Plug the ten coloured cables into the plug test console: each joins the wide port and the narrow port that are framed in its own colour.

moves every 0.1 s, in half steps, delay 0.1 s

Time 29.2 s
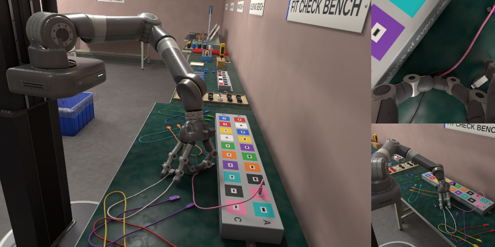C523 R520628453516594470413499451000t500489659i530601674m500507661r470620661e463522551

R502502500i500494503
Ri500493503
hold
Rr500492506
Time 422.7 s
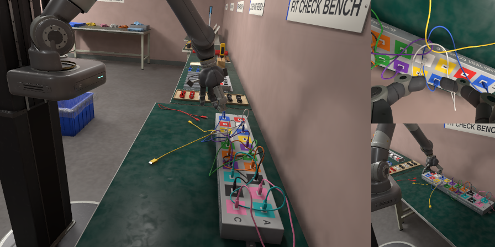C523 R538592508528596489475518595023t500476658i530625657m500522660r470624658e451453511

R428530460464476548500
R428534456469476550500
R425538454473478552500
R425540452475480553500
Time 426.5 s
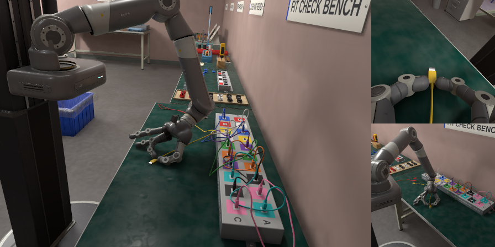C523 R481628467441557443424485563009t500481659i530625657m500514661r470624658e481500519

Rt500503497i500493506m500491495r500494505
Rt500504497i500492506r500492507
Rt500505497i500492506r500490507
Ri500492506r500492506
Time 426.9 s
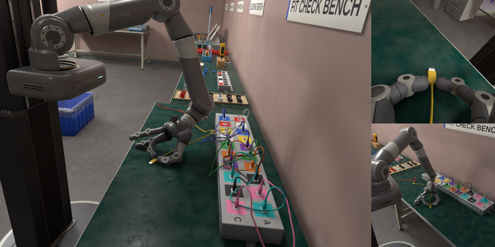C523 R481628468441557443424484563009t500481658i530619662m500514660r470620661e481500519

Ri500492505r500492506
R500500500t500506497i500492505m500490495r500492506
R504484502t500511494i500492505m500483490
R508460502t500516491i500493504m500475484r500492506
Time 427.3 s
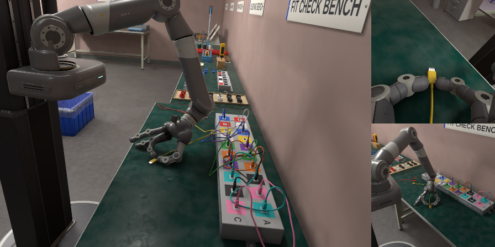C523 R481628468440557443424483563009t500481658i530609668m500513660r470617664e481499519

R518438505500508498500i500492504m500476484r500493505e486456497
R531424510502518496500t500514492i500491504m500480488r500494504
R547424516504528492500t500515491i500493504m500478486r500497502
R559432519505536488500t500517490i500495503m500476484
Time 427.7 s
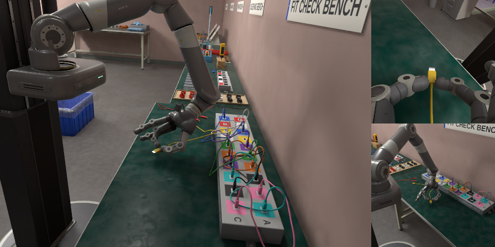C523 R485615469438558448428485568009t500481659i530600673m500513660r470607671e478490517

R567440520507542482500t500518489m500474483
R569448522507544478500
R567452522508544470500e490460460
R565454521510542463500t500517489m500474482e478446467
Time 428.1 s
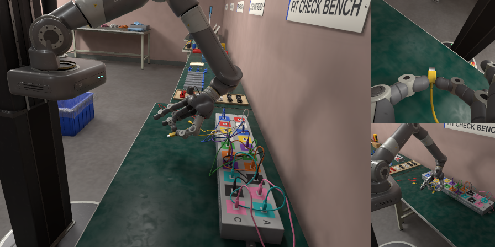C523 R499602475435569470450489586009t500481659i530595676m500513661r470606671e478482506

R563454521510540457500e466436472
R561458521509536451500
R559464523507532448500
R559466523507528444500
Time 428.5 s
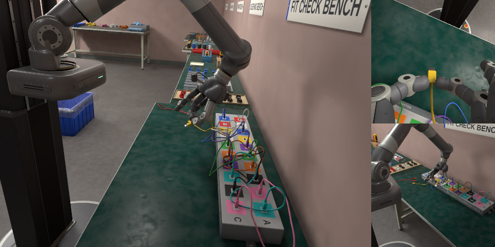C523 R516592481459591495478495597009t500481659i530595676m500513661r470606671e468464500

R559472523507524442500
R559478525507520442500
R562482527507516442500
R564484527507514442500e453460490
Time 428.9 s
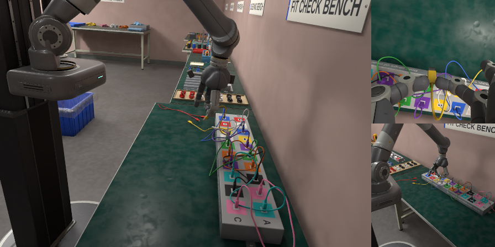C523 R528587485495600503493497600008t500481659i530595676m500513661r470606671e458454498

R564486527507510444500e467472486
R564490527505508446500e482482467
R561496523504506454500e500492454
R553502519502504466500
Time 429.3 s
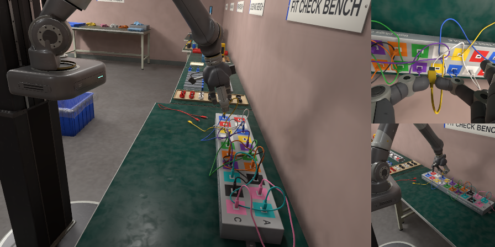C523 R544583492537593506500493600008t500481659i530595676m500513661r470606671e451448494

R547510518503502474500
R545514520503502478500
R551534519501500484500
R555560521
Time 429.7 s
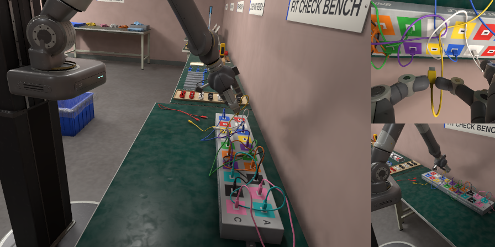C523 R556585495555583506502491600008t500481659i530595676m500513661r470606671e456450483

R543580518
R525586511
R510574503t500518489m500473482
R504558502502500498500
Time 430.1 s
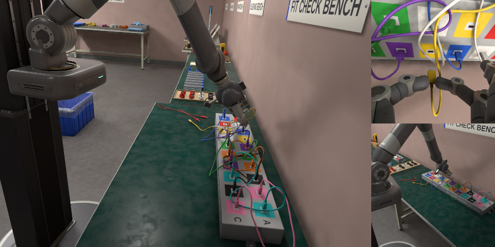C523 R565602499558582506502491600008t500481659i530595676m500513661r470606671e472466477

R500534502t500517489i500499500m500474483r500499500
Rt500518489
Rt500515491i500498501m500478486r500498501
Rt500512493i500496502m500483490r500494503
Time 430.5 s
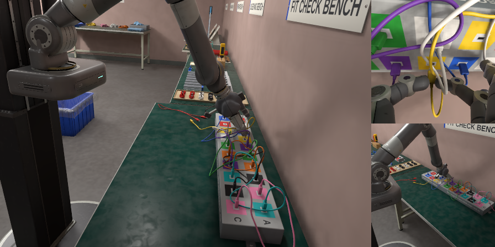C523 R566608499558581507502490600008t500481659i530594676m500513661r470605672e474470474

Rt500510494i500498501m500485492
Ri500499500
Ri500502499r500496502
R500504500498500500500
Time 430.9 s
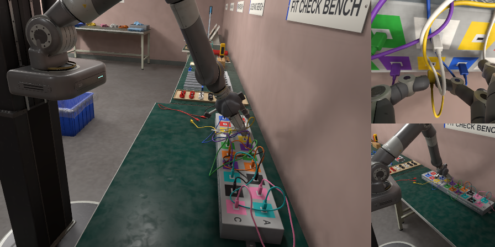C523 R566608499558581507501490600008t500481659i530591678m500513661r470600674e474470474

R500508500494500500500
R500508500
R500506500t500511494i500501499m500484491r500499500
R500506498t500512493m500481489
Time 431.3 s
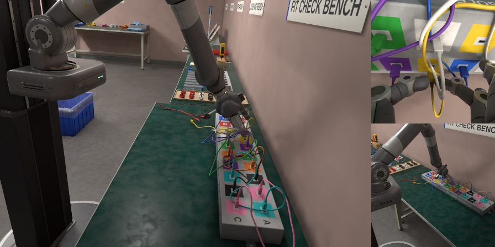C523 R566609499558581505501493600008t500481659i530593677m500513661r470597676e475470477

R500508500t500514492m500479487r500499500
R500508500t500515491i500501500m500477485r500498500
R500506500t500517490m500475483
R500506500t500518489m500472481
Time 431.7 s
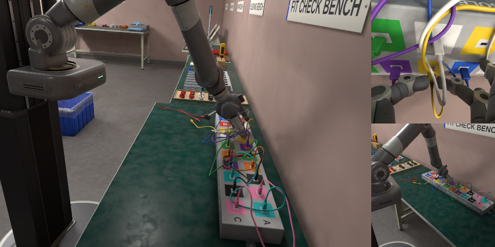C523 R566611499558581505501493600008t500482659i530594676m500513661r470595676e475471476

hold
hold
R500508500498500498500t500521486m500469477r500501500
R500514500500500498500t500523484m500465473
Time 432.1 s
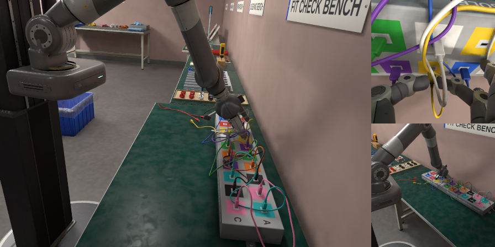C523 R566611499558581505501493600008t500482659i530595676m500513661r470594676e476472475

R498522500504496498500t500524483m500465472
R500526502508492498500
R498530504510490499500
R498530504510492499500
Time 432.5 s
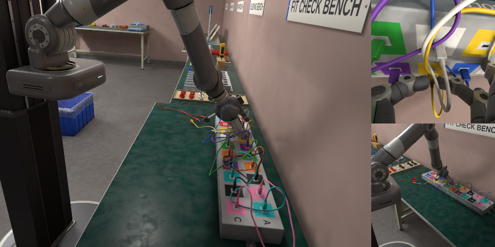C523 R566612498560579510498489599008t500482659i530595676m500514661r470595676e477474467

R498530506506494500500
R498532506502494502500
R498532506
R498530506
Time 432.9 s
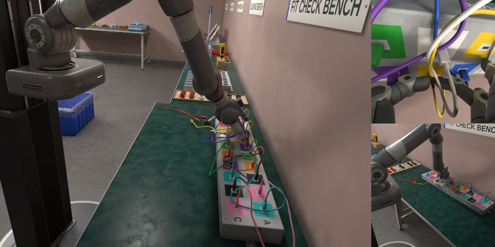C523 R566613498561578517494483598009t500483657i530596676m500515662r470595676e477478457

R498520508
R498510506
R498508506
hold
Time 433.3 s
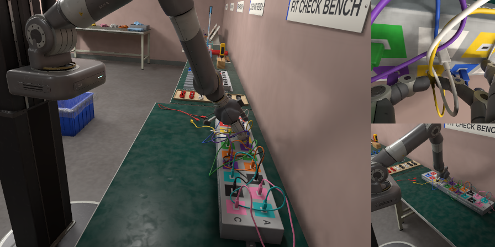C523 R566613498560578517494483598008t500483658i530595676m500514662r470595676e476477457

hold
R500506504t500521487i500502499m500466474r500502499
R500504502t500510493i500514493m500481486r500514493
R500502502t500498499i500521488m500500496r500517491
R498498500500500500500t500493501i500517490m500507498r500521487e498500494
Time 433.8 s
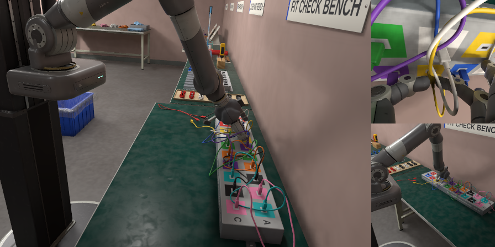C523 R566613498560578517494483598008t500483658i530598675m500514662r470598674e476477458

R492480498t500493501i500516489m500509498r500516489e488484495
R486456495t500494501i500512490m500510500r500513489e476460501
R482432495t500498500m500506500e462442510
R474420495m500501501e449430517
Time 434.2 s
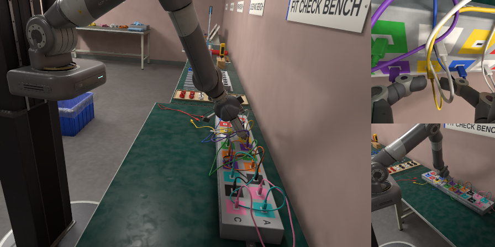C523 R564608498560578517494483598021t500477658i530620661m500521659r470620661e473473457

R464416502498502500500m500498501e442420535
R455422512494504502500e439420557
R445446529490508503500e446432581
R440470543486512503500e457450596
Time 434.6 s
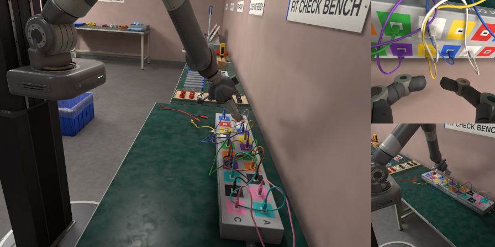C523 R556590499560579515495485599022t500476658i530624657m500522660r470624657e461456464

R440484547482516501500e465464596
R440494547482516501500e473476588
R440500547482516503500e476486583
R439512553478518503500e489500587
